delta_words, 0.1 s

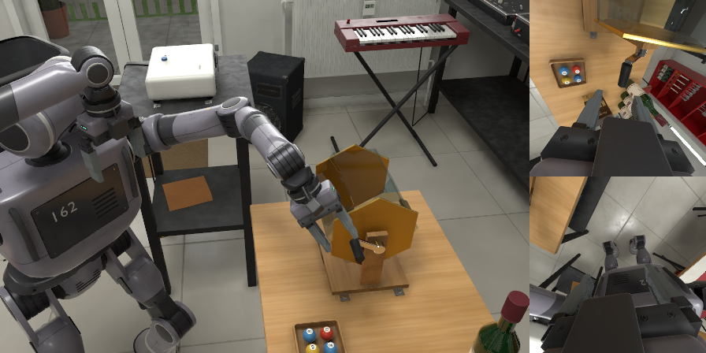R -314 551 774, 0 100 0, -63 0 -78, 94. L 139 709 704, 54 82 -22, 84 -53 7, 54. Camera 1746, -2 61 79, 100 3 0

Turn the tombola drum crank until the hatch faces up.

R right 0 L right 28 down 36 away 1 tipaway 1 tipleft 3 close 5
